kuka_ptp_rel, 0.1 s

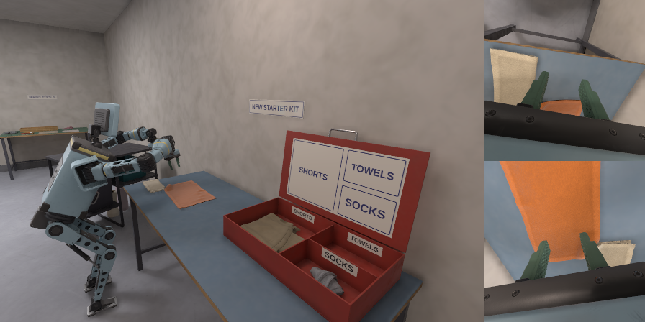R joints 132 37 -82 87 89 -98 -41, 597 -219 1043, 21 0 -98, -98 -2 -21, 48. L joints 140 36 -95 84 97 -90 -42, 607 214 1044, 21 -1 -98, 98 0 21, 48. Torso joints 366. Base. Camera -14 -1927 1561, 56 78 -26, 81 -58 1

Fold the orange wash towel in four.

R: PTP_REL {A1 -0.03, A2 0.11, A3 0.01, A4 0.04, A5 0.01, A6 0.03, A7 -0.07}
L: PTP_REL {A1 0.02, A2 -0.11, A3 -0.01, A4 -0.02, A5 0.00, A6 -0.03, A7 0.07}
SET_base({forward 2.4, left -10.6, turn_left 0.00})
